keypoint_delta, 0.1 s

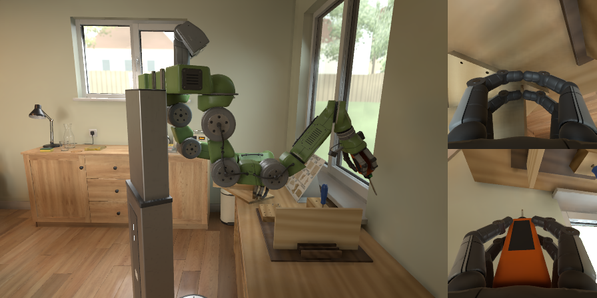R 528 260 934, 55 83 10, -17 -1 99, 29, tips 18 -23 145, 18 23 144, -18 26 146, -18 -25 146. L 227 601 1459, -10 99 6, -55 0 -83, 0, tips 18 8 130, 18 -6 130, -18 -8 131, -18 8 131. Base. Camera 1362, 0 20 98, 100 -1 0

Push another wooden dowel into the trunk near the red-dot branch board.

R500499500496500514502500485t499535482i502451465m503450470r503550469 L498501501t500499499i500502499m500504498r500496497 B500500500
